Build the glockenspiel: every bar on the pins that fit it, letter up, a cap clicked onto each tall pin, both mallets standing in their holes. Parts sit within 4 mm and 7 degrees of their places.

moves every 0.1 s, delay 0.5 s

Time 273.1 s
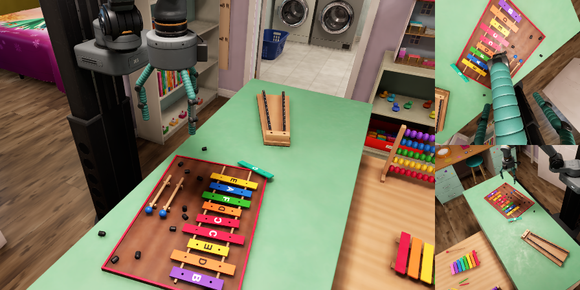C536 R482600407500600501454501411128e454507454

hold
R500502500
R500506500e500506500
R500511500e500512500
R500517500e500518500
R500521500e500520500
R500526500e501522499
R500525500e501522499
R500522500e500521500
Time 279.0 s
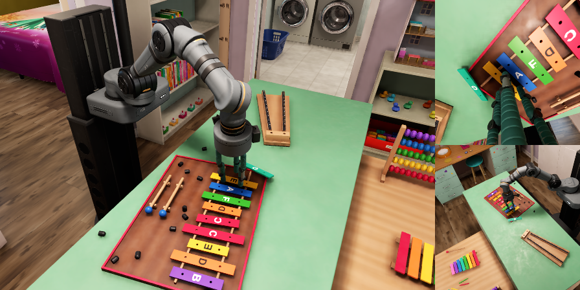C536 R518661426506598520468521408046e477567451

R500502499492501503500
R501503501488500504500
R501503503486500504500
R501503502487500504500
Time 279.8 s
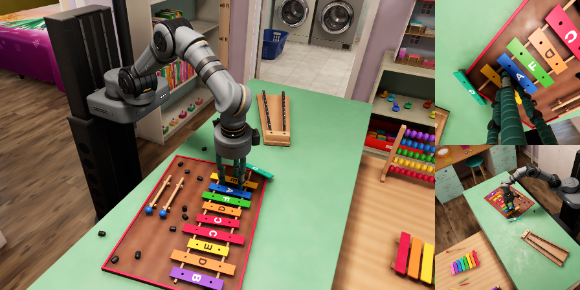C536 R518664426504599513468513406046e478566454

R500500500500500500484
hold
hold
hold
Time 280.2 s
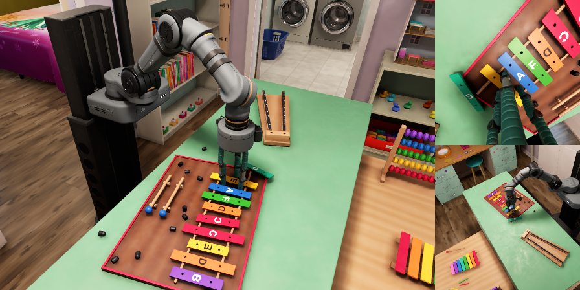C536 R519665426500600500467500405046e480563460

hold
hold
R500498500
R500491502
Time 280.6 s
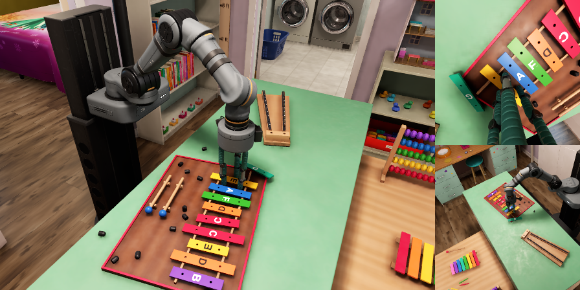C536 R519665426500600500467500405039e480563460

R502483506
R508481520500499500500
R514484535500498501500
R518490546500497501500
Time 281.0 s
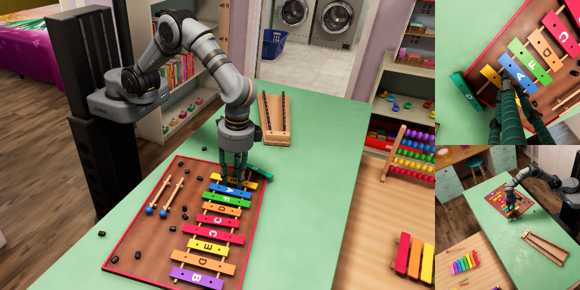C536 R519665426500600500467500405037e480563460

R519494550500497500500
R519497550500498500500
R519497551501498500500
R520497551501497500500
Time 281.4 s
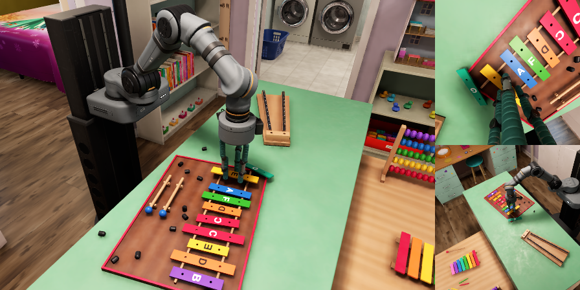C536 R520659430500600500468501405037e479560463

R520497551500497500500
R519498550500497500500
R520497550501497500500
R520497550501498500500
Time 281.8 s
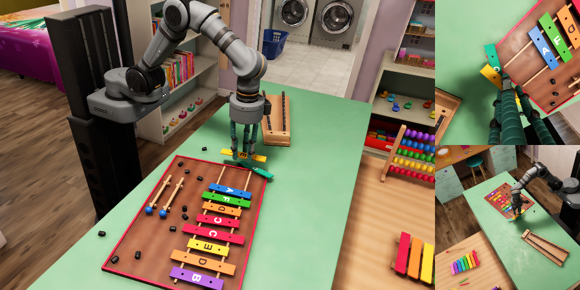C536 R528656450500600499471499404037e482556476

R519497551501498500500
R519497551500497500500
R519497550500497499500
R519498550500497499500
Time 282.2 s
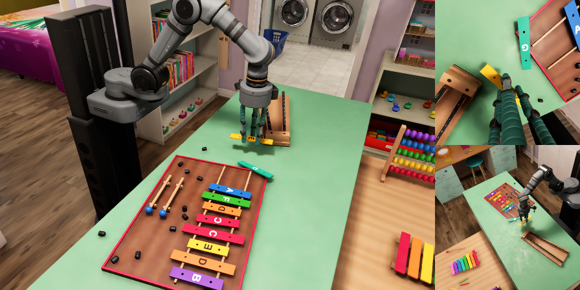C536 R536655472500600499475499403037e487554489

R519497550501497500500
R519497550501498500500
R519498550500498500500
R519498551500497499500
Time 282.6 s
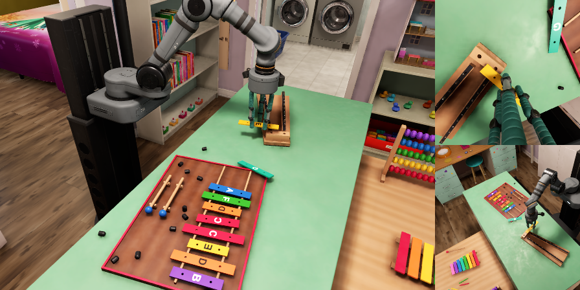C536 R545653493499600500479500402037e493555501

R519497551500497499500
R519497550501498500500
R519498549501498500500
R518498547500497499500
